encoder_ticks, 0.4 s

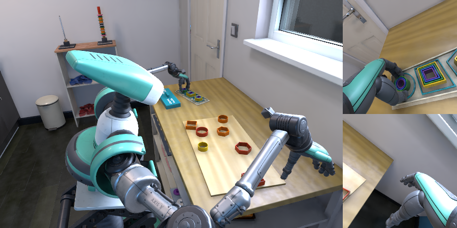R joints 120 70 -79 98 -99 80 -152, 591 -349 194, 0 0 -100, 100 -1 0, 96, tips 15 -12 123, 21 106 124, 4 106 125, -13 107 122, -28 104 102. L joints 110 79 -95 54 91 -52 5, 559 702 27, 3 -4 -100, -87 -49 0, 36, tips 15 -20 124, 24 -71 126, 6 -71 125, -10 -40 64, -22 -39 58. Torso joints 130. Base. Camera 115 -746 696, 20 84 -50, 97 -25 -5
3415,2850,1148,3162,918,2959,318,96,15,-12,123,21,106,124,4,106,125,-13,107,122,-28,104,102,3296,2952,970,2660,3088,1459,2100,36,15,-20,124,24,-71,126,6,-71,125,-10,-40,64,-22,-39,58,130,0,0,2048

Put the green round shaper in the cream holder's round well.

3415,2850,1148,3162,918,2960,318,96,15,-12,123,21,106,124,4,106,125,-13,107,122,-28,104,102,3297,2955,970,2662,3086,1458,2101,41,15,-17,124,24,-74,126,6,-74,125,-10,-40,64,-21,-39,58,130,0,0,2048
